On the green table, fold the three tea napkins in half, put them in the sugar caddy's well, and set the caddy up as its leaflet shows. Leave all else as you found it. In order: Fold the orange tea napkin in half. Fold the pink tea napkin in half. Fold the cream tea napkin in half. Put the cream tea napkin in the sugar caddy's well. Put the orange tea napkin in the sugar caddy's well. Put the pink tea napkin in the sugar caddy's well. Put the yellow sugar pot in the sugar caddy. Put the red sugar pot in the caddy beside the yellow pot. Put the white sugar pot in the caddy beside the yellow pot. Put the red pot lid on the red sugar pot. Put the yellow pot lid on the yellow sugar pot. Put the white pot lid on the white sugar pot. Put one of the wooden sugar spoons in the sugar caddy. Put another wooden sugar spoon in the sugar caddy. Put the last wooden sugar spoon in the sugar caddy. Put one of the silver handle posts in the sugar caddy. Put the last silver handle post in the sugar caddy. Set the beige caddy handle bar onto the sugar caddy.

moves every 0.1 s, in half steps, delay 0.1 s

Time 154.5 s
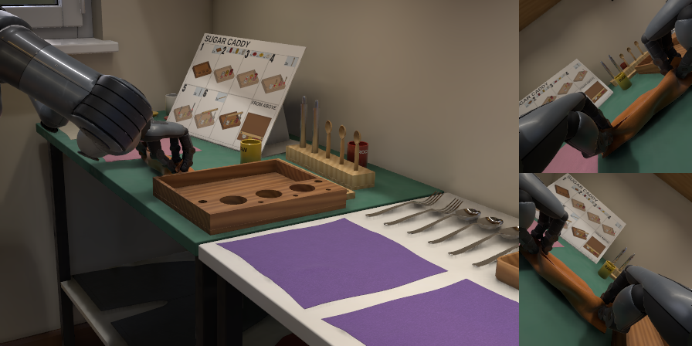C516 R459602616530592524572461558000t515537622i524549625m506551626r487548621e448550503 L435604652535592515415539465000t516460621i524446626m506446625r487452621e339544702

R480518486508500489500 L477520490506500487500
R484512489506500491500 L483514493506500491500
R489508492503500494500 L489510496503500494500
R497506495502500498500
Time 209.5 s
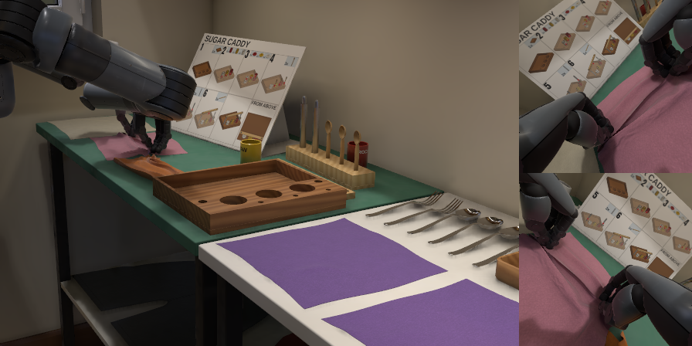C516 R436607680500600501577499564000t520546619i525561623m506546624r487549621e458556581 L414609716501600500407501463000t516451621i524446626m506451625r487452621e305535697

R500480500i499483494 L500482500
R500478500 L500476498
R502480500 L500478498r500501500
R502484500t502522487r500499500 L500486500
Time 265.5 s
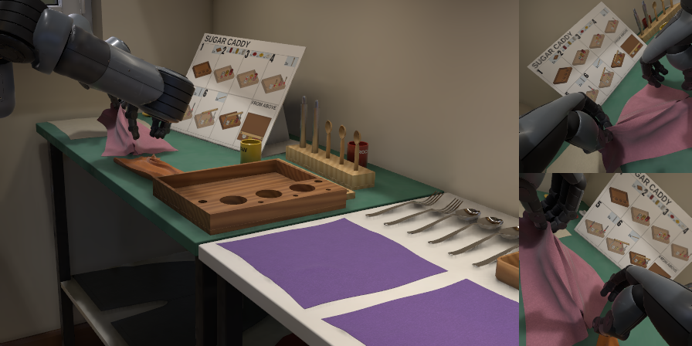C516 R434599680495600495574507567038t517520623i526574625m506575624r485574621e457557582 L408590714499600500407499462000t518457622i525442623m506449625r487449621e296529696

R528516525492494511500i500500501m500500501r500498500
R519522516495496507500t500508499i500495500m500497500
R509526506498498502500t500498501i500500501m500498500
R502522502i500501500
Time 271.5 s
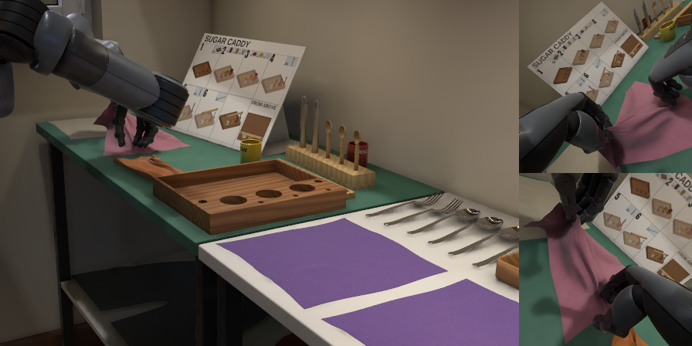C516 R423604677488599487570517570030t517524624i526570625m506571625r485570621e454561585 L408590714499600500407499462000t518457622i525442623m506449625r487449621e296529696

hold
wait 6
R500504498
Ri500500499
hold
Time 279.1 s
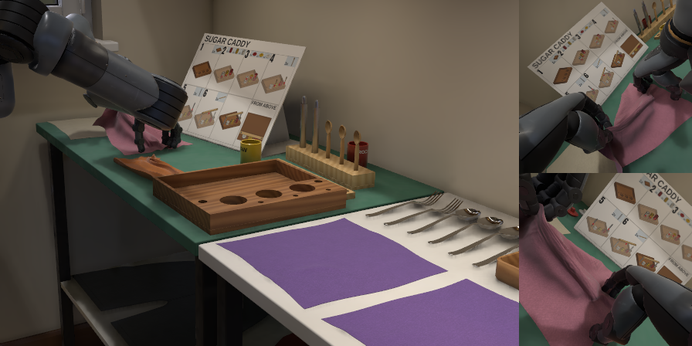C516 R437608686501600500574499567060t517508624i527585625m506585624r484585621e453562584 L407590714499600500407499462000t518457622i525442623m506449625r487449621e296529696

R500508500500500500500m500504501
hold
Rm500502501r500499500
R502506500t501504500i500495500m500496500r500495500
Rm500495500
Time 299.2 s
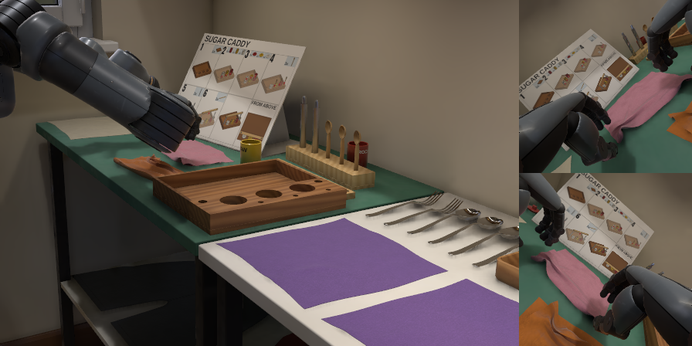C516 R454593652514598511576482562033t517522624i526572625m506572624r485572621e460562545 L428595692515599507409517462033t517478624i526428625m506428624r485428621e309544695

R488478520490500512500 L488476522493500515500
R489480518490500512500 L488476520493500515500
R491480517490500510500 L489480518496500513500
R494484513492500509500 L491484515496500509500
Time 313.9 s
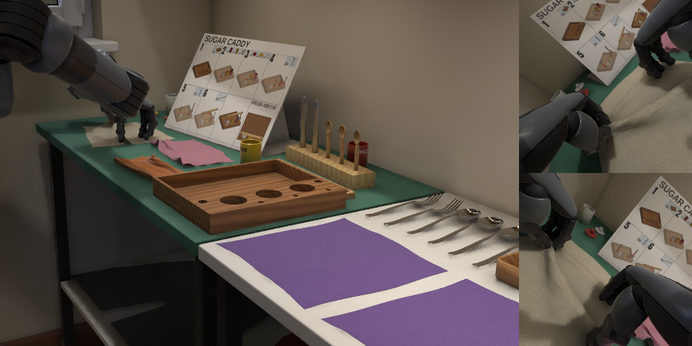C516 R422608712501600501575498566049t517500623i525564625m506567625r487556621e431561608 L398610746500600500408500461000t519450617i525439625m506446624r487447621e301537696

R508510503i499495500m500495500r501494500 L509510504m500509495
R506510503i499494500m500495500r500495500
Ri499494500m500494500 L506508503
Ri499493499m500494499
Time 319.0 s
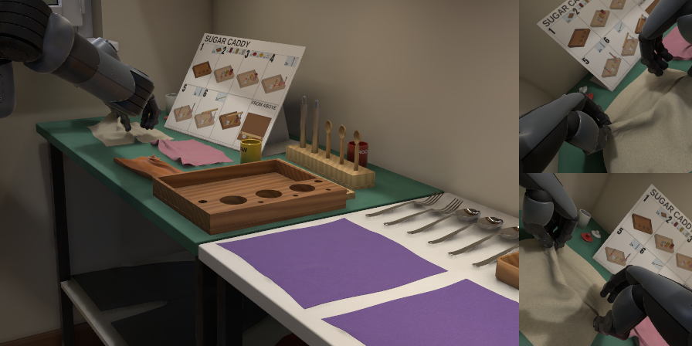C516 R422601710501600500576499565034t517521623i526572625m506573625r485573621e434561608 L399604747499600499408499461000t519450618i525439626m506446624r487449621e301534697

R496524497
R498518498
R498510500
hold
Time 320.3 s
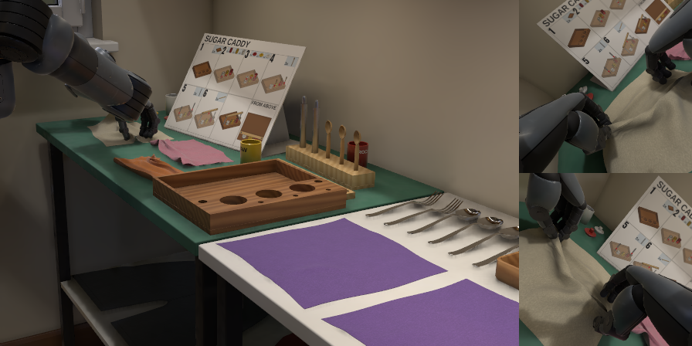C516 R421607710501600500576499565035t517521623i526572625m506573625r485573621e432563607 L399604747499600499408499461000t519450618i525439626m506446624r487449621e301534697

R500508498
R500506498
R500508498
Rt500499501
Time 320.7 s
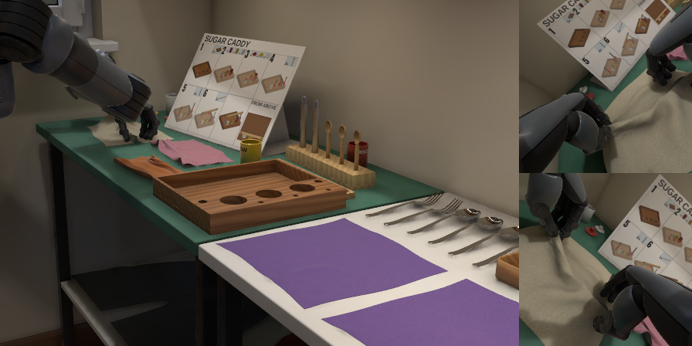C516 R421608710501600500576499565035t517521623i526573625m506573625r485573621e432563607 L399604747499600499408499461000t519450618i525439626m506446624r487449621e301534697

R500508500500500500500
Rt500498501
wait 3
Rt501497500
hold
hold
R502508498498500502500
hold
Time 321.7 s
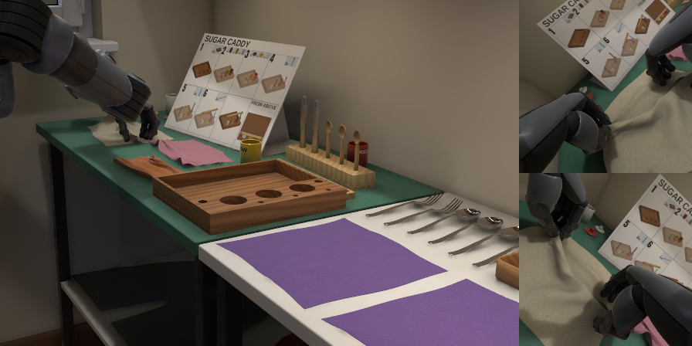C516 R421608710501600501576499565035t516521623i526573625m506573625r485573621e432563607 L399604747499600499408499461000t519450618i525439626m506446624r487449621e301534697

R500508500498500502500
R500508498i500501500
Rm500501500
Rt500504500i500496500m500496500r500495500
Rt500505500
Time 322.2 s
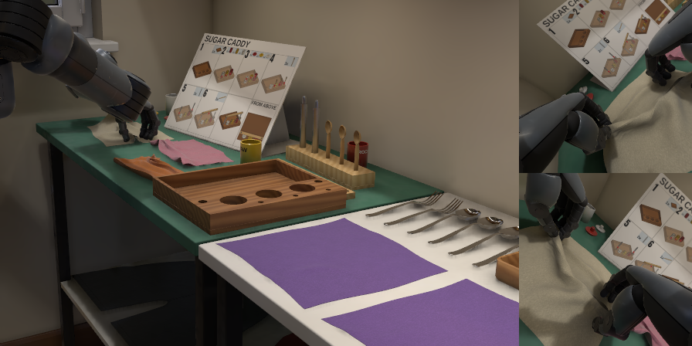C516 R421608710500600500575501566036t517520624i526572624m506573624r485573621e432563607 L399604747499600499408499461000t519450618i525439626m506446624r487449621e301534697

Ri500495500m500495500r500494500
R500510498t500505500i499494500m500495500r501494500
Rt500505500i500499500m500495500r501494500
Rt500505500m500495500r501494500
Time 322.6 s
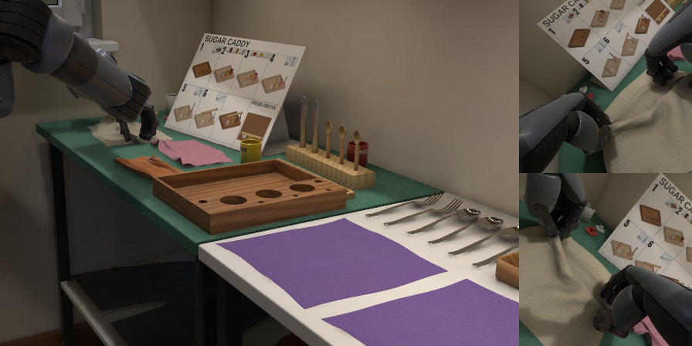C516 R421608710500600500575500566029t517524624i526571625m506567624r486566621e432563607 L399604747499600499408499461000t519450618i525439626m506446624r487449621e301534697

R500508498t500505500m500495500r501494500
R500508498t500505500m500495500r501494500
Rt500506500m500495500r501494500
Rt500507499m500495500r501494500
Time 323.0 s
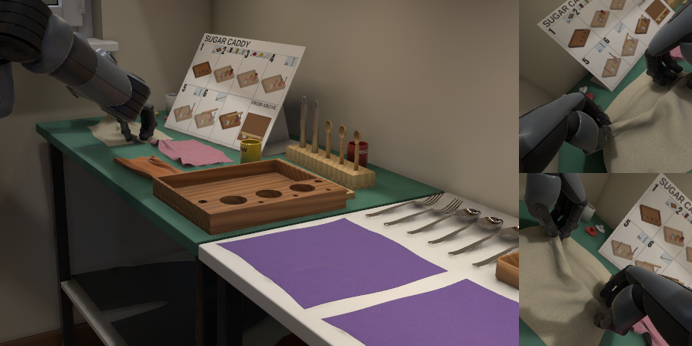C516 R421608710499600500576501566023t517527624i526572625m506561625r486559621e432563607 L399604747499600499408499461000t519450618i525439626m506446624r487449621e301534697

Rt500502499m500495500r501494499
Rm500495500r501494499
Rm500495500r500494500
Rm500495500
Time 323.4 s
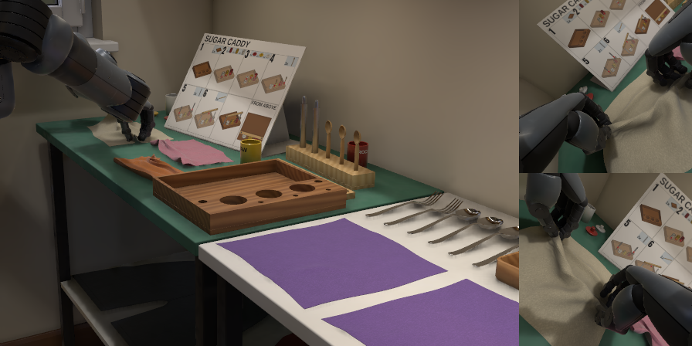C516 R421608710499600500575501566017t517529624i526571625m506555625r487551621e432563607 L399604747499600499408499461000t519450618i525439626m506446624r487449621e301534697

Rm500494500
Rt500505499i500497499m500498499r499508500
Rt502520494i499488497m500495497r499508500
Rt504533486i498481494m500491494
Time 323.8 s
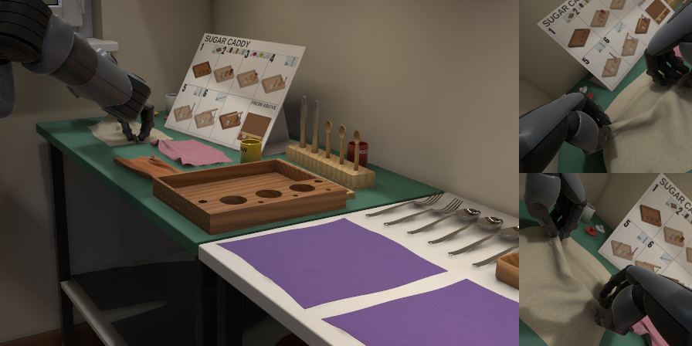C516 R421608710500600500575501566014t517530623i526570625m506551625r487549621e432563607 L399604747499600499408499461000t519450618i525439626m506446624r487449621e301534697

R498508498t504533483i498478493m500490494
Rt503527486m500488494r500499500
hold
R500508498t503525486m500487494r500498500
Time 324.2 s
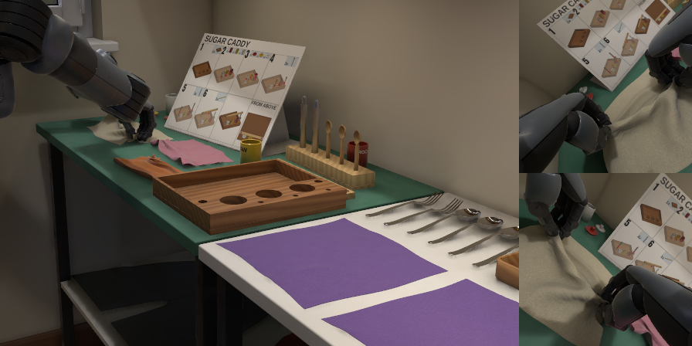C516 R421608710500600499575501566000t519544620i525559622m506552624r487554621e432563607 L399604747499600499408499461000t519450618i525439626m506446624r487449621e301534697

Rt503526486i499487495m500486494r500498500
Ri499486495
R500510498m500485494r500498500
Rt503527485i499485494m500485493
Rt503528485m500485493r500498500
R500510498
Ri499485494
R500510498t503528484
Rr500499500
R500508498t503529484i499484493
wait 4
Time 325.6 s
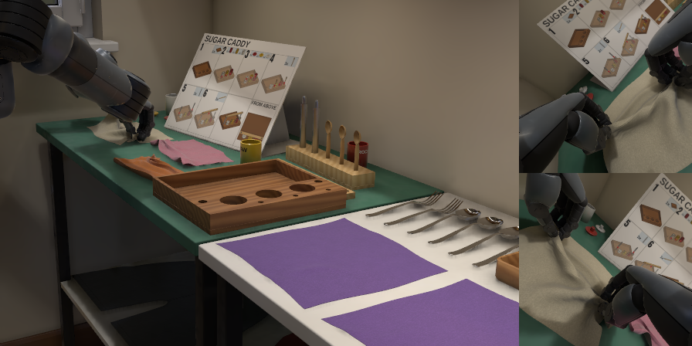C516 R421608710500600499575501566000t519544621i525559623m506551625r487550621e432563607 L399604747499600499408499461000t519450618i525439626m506446624r487449621e301534697

R500504498 L502498500
R502498498 L502494500
R506486501502500500500 L504490501
R508472501502500498500 L504486501
R508466501r500499500 L506482501
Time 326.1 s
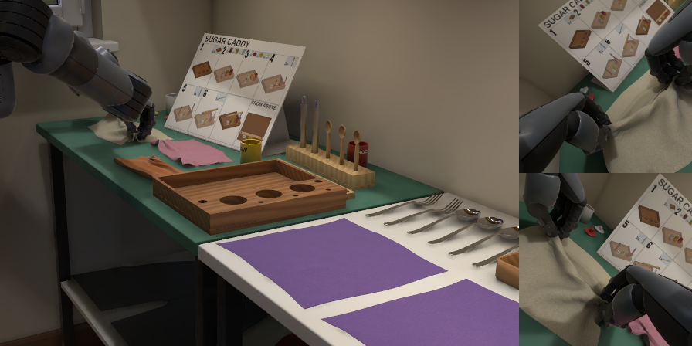C516 R422607710499600500575501566000t519544621i525559623m506551626r487550621e432563607 L400603747499600499408499461000t519450618i525439626m506446624r487449621e301534697

R510466502502500498500 L506480501
R513468504503500496500 L511480504502500498500
R519472508503500496500 L515480507503500496500
R523474510503500496500 L519480510503500494500
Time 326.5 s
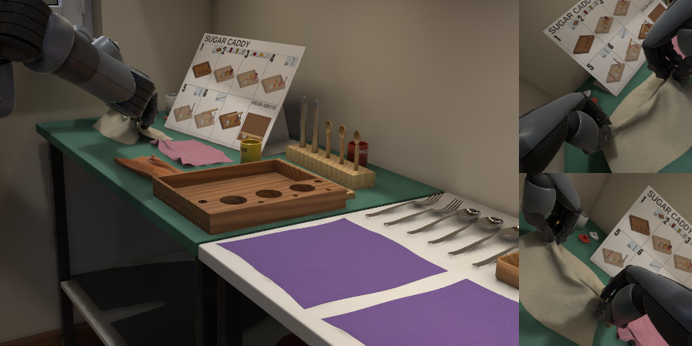C516 R424598711502600501575498566000t519544621i525559623m506551626r487549621e434560607 L402598748500600500408500461000t519450618i525439626m506446624r487449621e302533697

R524476511505500495500 L522478512503500494500
R524478513505500495500 L522478512503500494500
R526478513505500495500 L522478512501500494500
R526478513505500495500 L522480514503500494500
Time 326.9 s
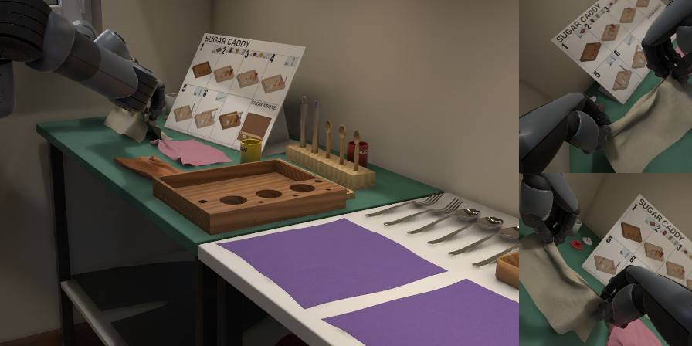C516 R430593714505600504575493565000t519544621i525559623m506551626r487549621e436558608 L407594750504600502408505461000t519450618i525439626m506446624r487449621e304533697

R524478511505500495500 L522480512503500494500
R526476511 L522478512503500494500
R526476511503502496500 L522478512503500494500
R524478513505500495500e509482504 L522480512503500494500
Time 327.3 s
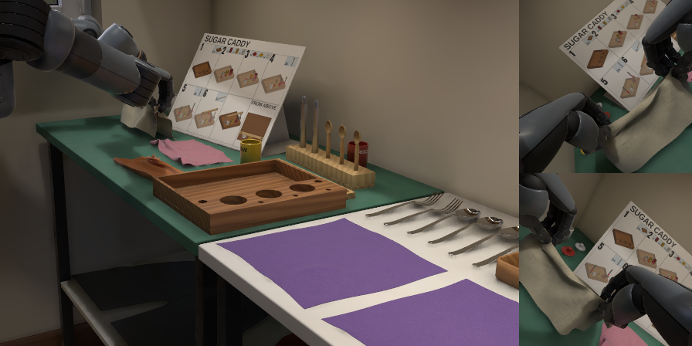C516 R436588716508599507575489565000t519544621i525559623m506551626r487549621e437555608 L412589753508600504408509462000t519450618i525439626m506446624r487449621e308533698

R520480512505500495500 L518482511501500494500
R517486507503500496500 L513486508501500496500
R509492504 L509490504503500496500
R506494503
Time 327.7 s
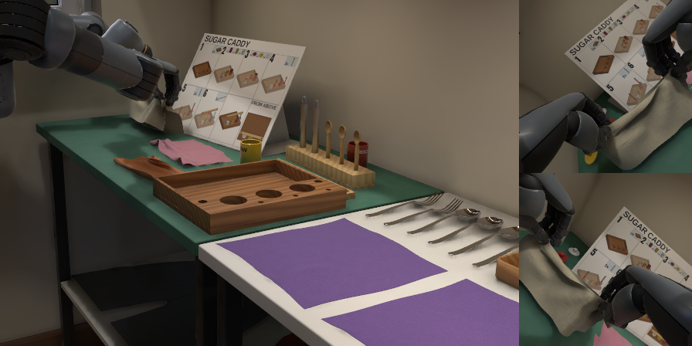C516 R440585718511599510575485565000t519544621i525559623m506551626r487549621e438552609 L415586756512599505408513462000t519450618i525439626m506446624r487449621e311532698

L502498500
hold
Rt503529483
hold
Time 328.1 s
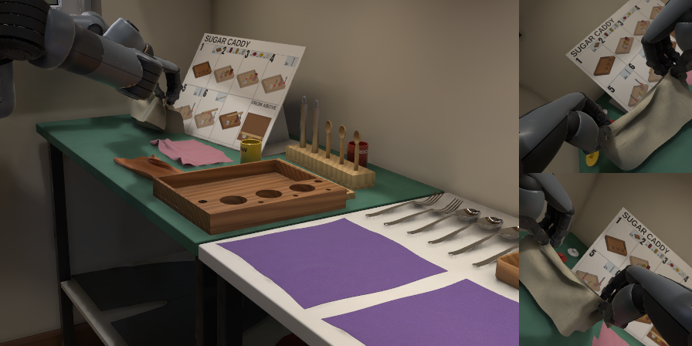C516 R440584719511599510575485565000t519544621i525559623m506551626r487549621e438552609 L416585756512599506409514462000t519450618i525439626m506446624r487449621e312533698

R498500498
hold
hold
hold
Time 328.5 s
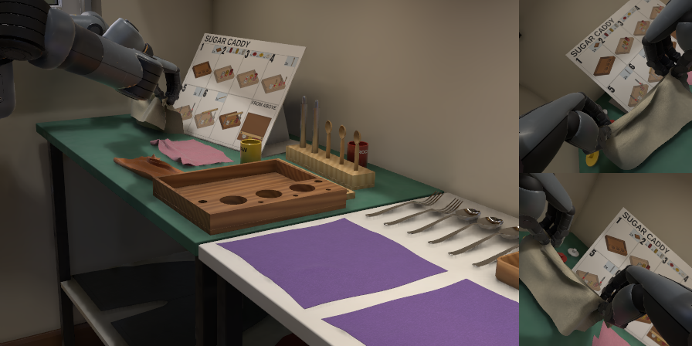C516 R440584719511599510575485565000t519544621i525559623m506551626r487549621e438552609 L416585756512599506409514462000t519450618i525439626m506446624r487449621e312533698

hold
hold
hold
hold
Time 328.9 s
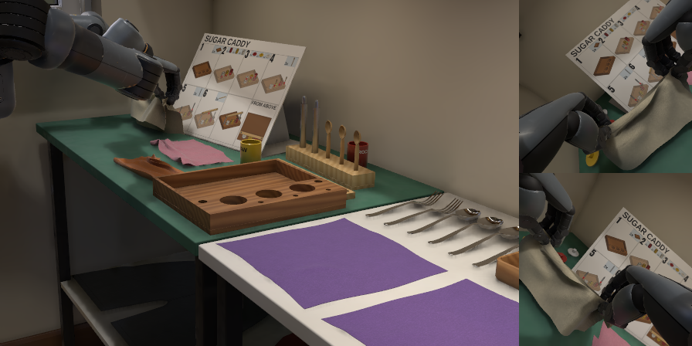C516 R440584719511599510575485565000t519544621i525559623m506551626r487549621e438552609 L416585756512599506409514462000t519450618i525439626m506446624r487449621e312533698

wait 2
R500504500502500498500 L498504500
R498510500503500496500 L496510499500500498500
R494520497505502495500 L494520497501500494500
R491528494507502493500 L492528497504502491500
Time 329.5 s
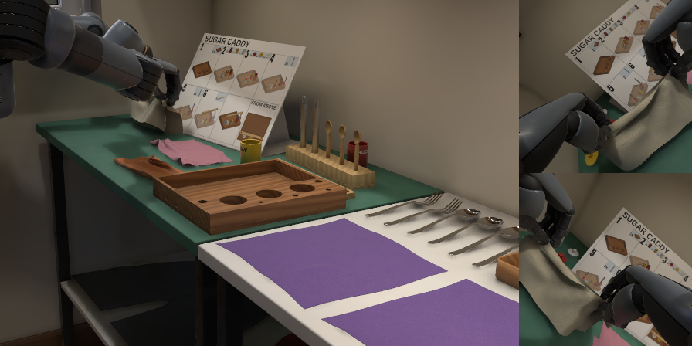C516 R440585719512599511575483565000t519544621i525559623m506551626r487549621e438553609 L416586756513599506409514462000t519450618i525439626m506446624r487449621e311533698

R487528492508502491500 L489530494504502491500
R484524489508502491500 L484526489504502491500
R476518485505500493500 L478518486504500491500e462502495
R473510483505500493500 L473512483503500492500
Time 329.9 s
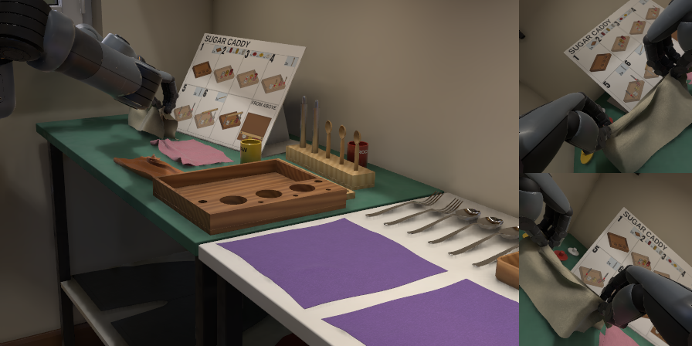C516 R438591717518597516574476562000t519544621i525559623m506551626r487549621e438557607 L414592754520598508409521463000t519450618i525439626m506446624r487449621e306537697

R469506480505500493500 L469506482501500492500
R467506480505500495500 L467506480501500492500
R467504480505500495500 L467506480503500492500
R467506480505500495500e499510494 L467508480503500494500
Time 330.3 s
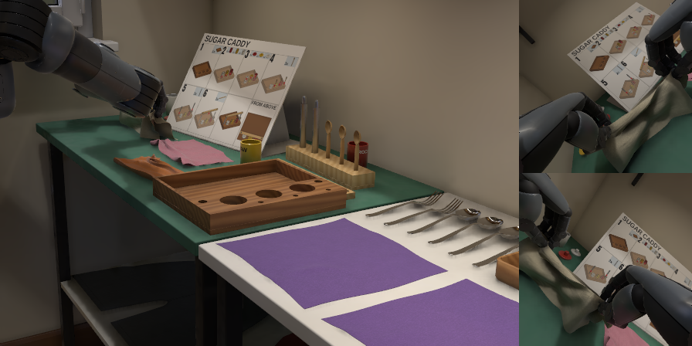C516 R431593713523595520573470561000t519544621i525559623m506551626r487549621e437561605 L407594751526596510411528464000t519450618i525439626m506446624r487449621e296536695

R469508480505500495500e499508494 L467510480501500492500
R471514480505500495500e497512495 L471512482501502492500
R471518482505500493500 L471518482503502492500
R471520482505500493500 L473522483503500492500
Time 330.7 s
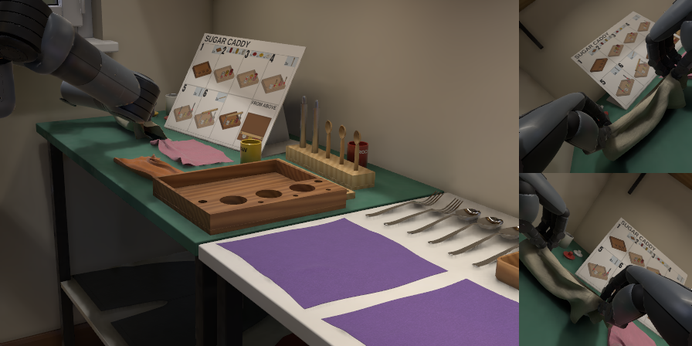C516 R425595709527593524572464560000t519544621i525559623m506551626r487549621e437563603 L400596747531594512413533464000t519450618i525439626m506446624r487449621e287537692

R473520483505500493500 L472522485504500491500r500501500
R473522483505500495500 L473524483504500491500
R473522483505500495500 L473524483503500492500
R474520485505500493500 L475524483501500492500
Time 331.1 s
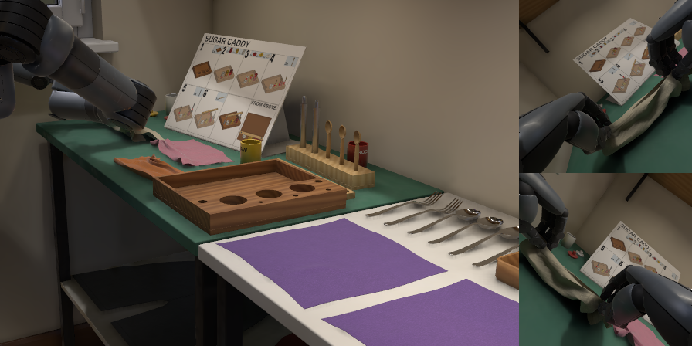C516 R419599706532591527570458558000t519544621i525559623m506551626r487549621e435567601 L394601743537592515415540466000t519450618i525439626m506446624r487450621e280543688

R474522485505500493500 L476524485501500492500
R478522486505500495500 L478522488503500494500
R484516489 L483516491503500496500
R489508492500500498500 L489510492501500496500
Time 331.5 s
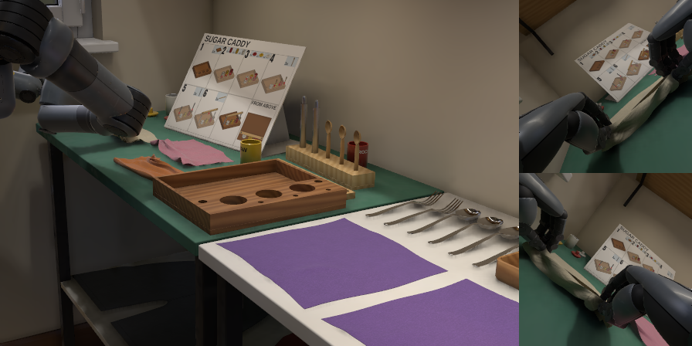C516 R414604703537588531567452556000t519544621i525559623m506551626r487549621e433570601 L389606740541590517417545466000t519450618i525439626m506446624r487450621e275549683

R494504497
hold
hold
hold
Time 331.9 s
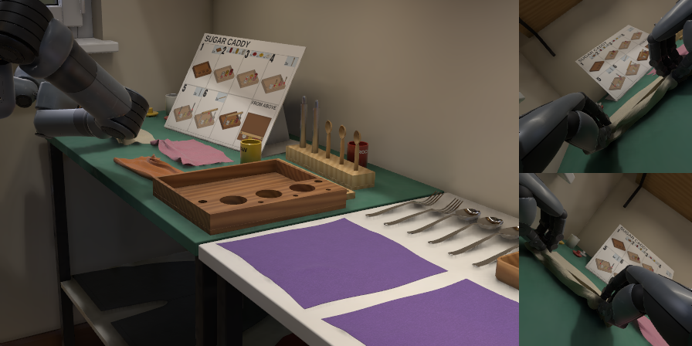C516 R412605702537587531567451556000t519544621i525559623m506551626r487549621e432570600 L388607739543589517418546466000t519450618i525439626m506446624r487450621e273551681

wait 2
R496500497 L496500497
R493500495502500500500e502496500 L491502496
R486498489 L485502493
R484498489 L483500491502500500500
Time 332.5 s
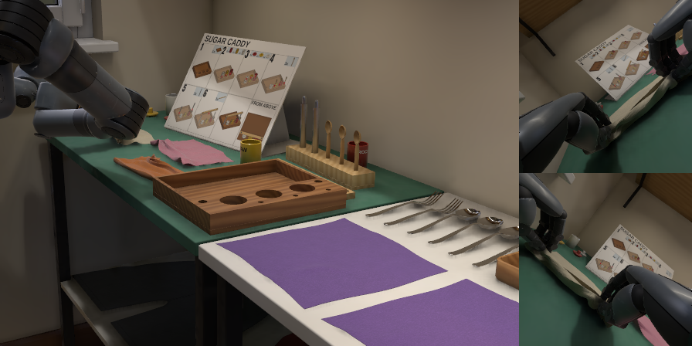C516 R411605702537587531567451556000t519544621i525559623m506551626r487549621e432570600 L387607739543589517418546466000t519450618i525439626m506446624r487450621e272551680

R486500489 L485502491
R491500492 L489502494
R494500497 L494500497500502500500
hold
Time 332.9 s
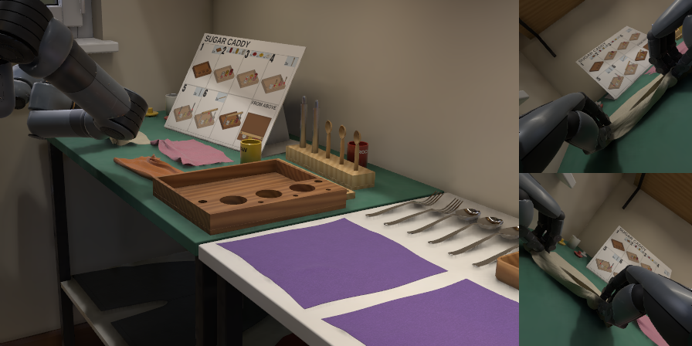C516 R408605699537587532567451556000t519544621i525559623m506551626r487549621e431571600 L384607737543589518418546467000t519450618i525439626m506446624r487450621e270551678

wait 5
Rt503529484
Rt501521490i499487496m500490494r500503500 L498498498t501486494i498521492m500507497r500498500
R498498498t499505498i500494499m500500497r499507500 Lt499503502i499510497m500499499r499493500
Rt498490502i500501501m500510499r499507499 L498498498t497516505i500502498m500494500r499489500
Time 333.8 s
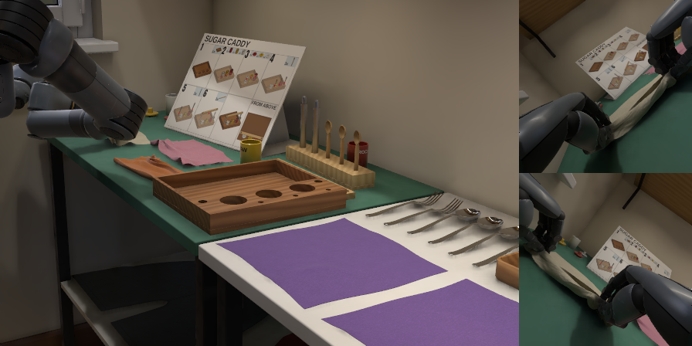C516 R408605700537587532567451556000t519544621i525559623m506551626r487549621e431571600 L384607737543589517417546467000t519450618i525438626m506446624r487450621e269550679

R498498500t497491503i500499501m500507499r499507500 Lt497517505i500503498m500495500r499493500
R498498500t498485503i500505501m500511500r499509500 L498498500t497522505i500498499m500491501r499493500
R496498497498500502500t499493501i500503501m500504500r500506500 L496496497t499509502i500497501m500496501r500497500
R491496494t500493500i501506500m500506500r499508500 L493494495t500506500i501494500m500494500r499494500
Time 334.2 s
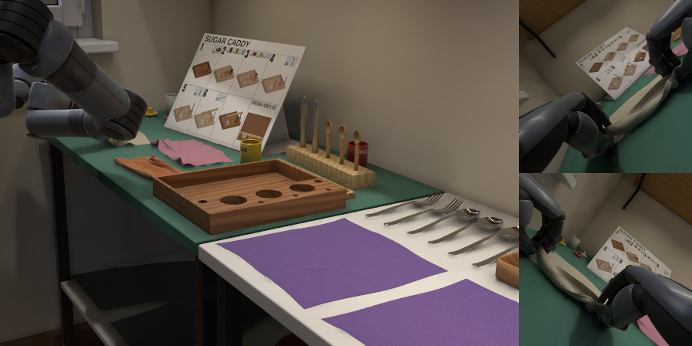C516 R408605699537587532567451556009t517534624i525560625m506560625r486559621e431571600 L383607736543589517417546467010t517466623i525440624m506440624r486440621e269550678

R487494492t500500499i500501500m500501500r500502500 L487494492498498502500t501500500i500497500m500498500r500497500
R483492491500500502500t500495500i501506500m500505500r499506500 L484492489t500504500i501494500m500495500r499494500
R482490489497500504500t500499500i500502500m500501500r500501500 L482490489499500504500t500502500i500498500m500498500r500498500
R486482489495500505500t500494500i501506500m500506500r499506500 L486484489499500508500t500505500i500495500m500495500r500495500
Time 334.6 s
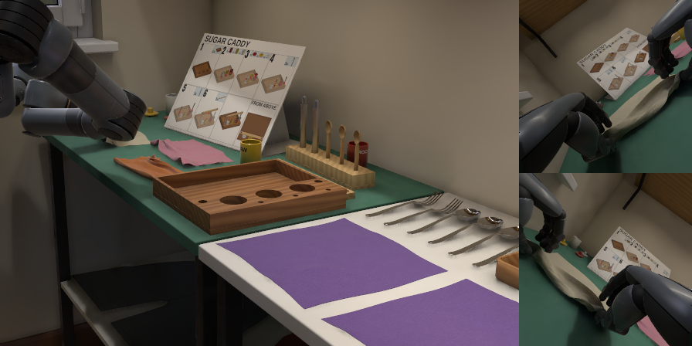C516 R405604698536588531568453556019t517529623i525564625m506565625r486565621e430571600 L381605735542589517418545466021t517472624i525435624m506434625r486434621e267548677

R492476490492500509500t500498500i500501500m500502500r500501500 L492478490496500509500t500502500i500499500m500498500r500499500
R498470491490500510500t500495500i500504500m500505500r500505500 L500468490494500513500t500504500i500496500m500496500r500496500
R503464492490500512500t500498500i500502500m500501500r500501500e511490504 L506462491493500517500t500502500i500498500m500498500r500498500
R507460495489500514500t500496500i500504500m500503500r500504500 L507460493493500517500t500503500i500496500m500497500r500497500
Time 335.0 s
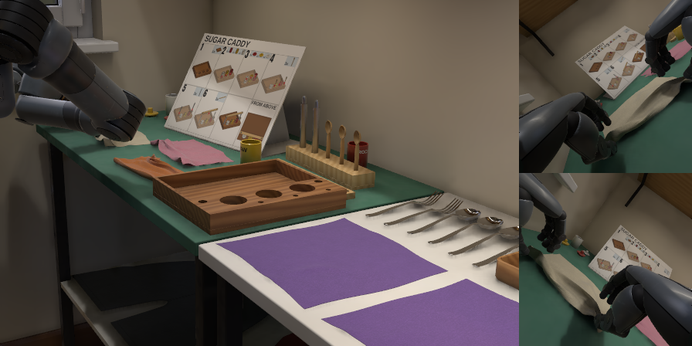C516 R403599696531592526570460559028t517525624i525569625m506569625r485569621e430571600 L378601733536592514414538465029t517476624i526431624m506430625r485430621e265539679

R509462496490500512500t500498500i500502500m500501500r500501500 L505464495493500515500i500498500
R505472497490500508500t500498500i500502500m500502500r500502500 L503472494496500511500t500502500i500498500r500498500
R503482496495500505500 L501482496497500508500m500499500
R500490498497500504500
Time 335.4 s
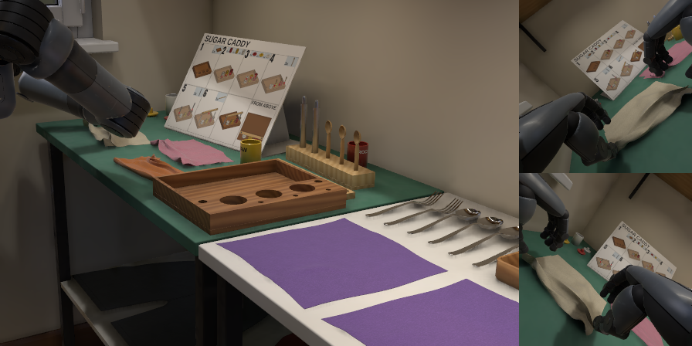C516 R404592694522596519573471562034t516522624i526572625m506572625r485572621e432570601 L380594731525596510411527464035t516478624i526428624m506427625r485427621e268528682

Rm500501500
L500500498
hold
R500500500t500499500r500501500 Lt500501500
R502504502500500502500 L502504502499502504500
